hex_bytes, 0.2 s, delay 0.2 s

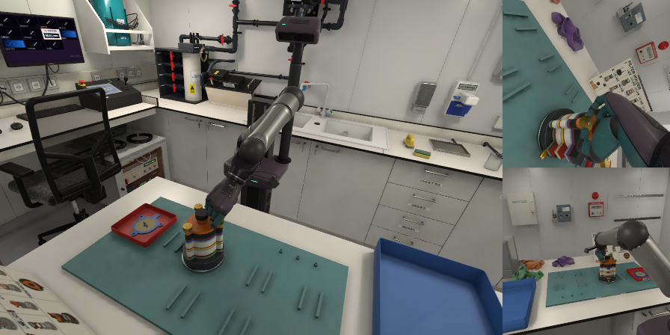R -71 497 565, -32 94 12, -34 0 -94, 10, tips 17 30 106, 18 64 108, 7 45 62, -10 42 56, -22 42 51. Base. Camera 661, 3 47 88, 100 -6 0

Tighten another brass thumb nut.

8017F580089B8079A3FFF800800800800800800800800800800800800800800800800800800
